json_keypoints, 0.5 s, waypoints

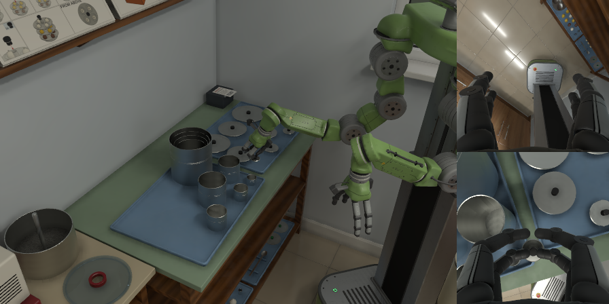R 491 -419 108, 20 -35 -91, -87 -49 0, 6, tips 19 -11 131, 18 10 130, -18 13 131, -18 -13 131. L 355 158 228, 0 0 -100, 0 -100 0, 126, tips 18 74 147, 18 -74 147, -18 -74 147, -18 74 147. Base. Camera 1014 1064 1177, -23 -80 -56, -96 27 1
{"right": {"points": [466.7, -376.4, 217.4, 502.0, -412.6, 107.8, 479.8, -425.1, 107.8], "thumb": [18.6, -11.0, 130.6], "index": [18.4, 10.5, 130.4], "middle": [-18.4, 12.5, 131.2], "ring": [-18.4, -12.6, 131.1]}, "left": {"points": [355.3, 158.2, 348.0, 355.2, 85.1, 228.0, 355.2, 231.2, 227.9], "thumb": [18.4, 74.0, 146.6], "index": [18.4, -74.1, 146.5], "middle": [-18.4, -74.1, 146.5], "ring": [-18.4, 74.1, 146.5]}, "base": [0.0, 0.0, 0.000]}

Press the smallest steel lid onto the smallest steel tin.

{"right": {"points": [489.3, -327.6, 207.2, 531.0, -356.7, 97.8, 511.7, -373.3, 97.8], "thumb": [18.5, -10.5, 130.5], "index": [18.4, 10.8, 130.5], "middle": [-18.4, 2.5, 125.2], "ring": [-18.4, -3.6, 126.2]}, "left": {"points": [355.7, 158.1, 347.9, 355.7, 84.9, 228.0, 355.7, 231.0, 227.8]}, "base": [-0.5, -0.3, 0.000]}
